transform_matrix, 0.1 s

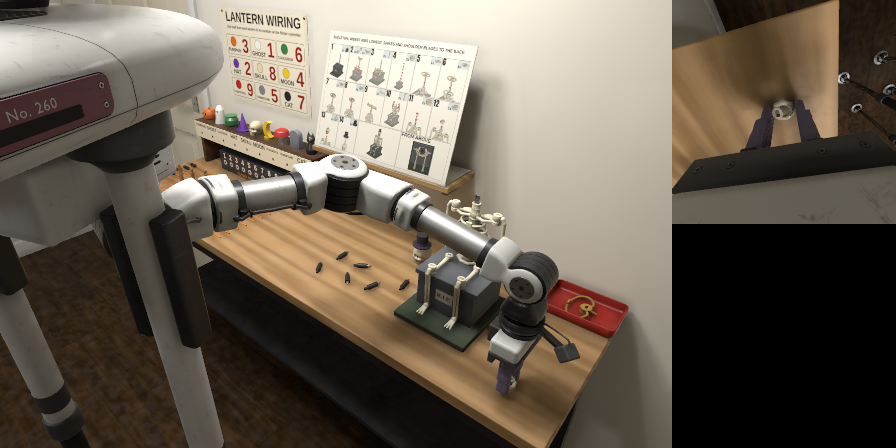R 427 -571 823, 0 -1 -100, -92 39 0, 31. Base. Camera -223 -500 1482, 81 31 -50, 35 -94 -2
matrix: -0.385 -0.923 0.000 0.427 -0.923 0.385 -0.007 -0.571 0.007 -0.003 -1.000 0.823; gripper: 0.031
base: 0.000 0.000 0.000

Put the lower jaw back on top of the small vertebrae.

matrix: -0.385 -0.923 -0.001 0.433 -0.923 0.385 -0.005 -0.565 0.005 -0.001 -1.000 0.856; gripper: 0.025
